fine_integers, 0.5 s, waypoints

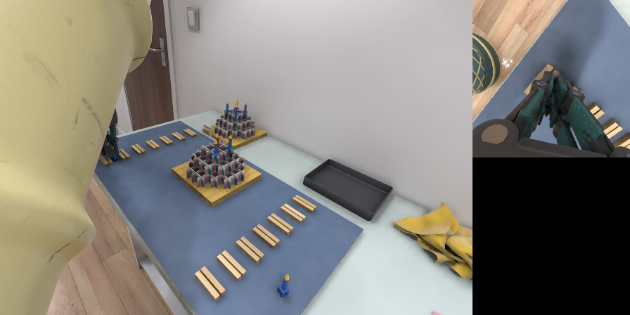R 741 230 846, -1 0 -100, 99 -12 -1, 7. Camera 232 -288 1229, 83 18 -53, 25 -97 6
74118,22979,84614,-23492,-20723,63,746

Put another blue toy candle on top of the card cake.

74191,22939,90701,-23489,-20722,38,0
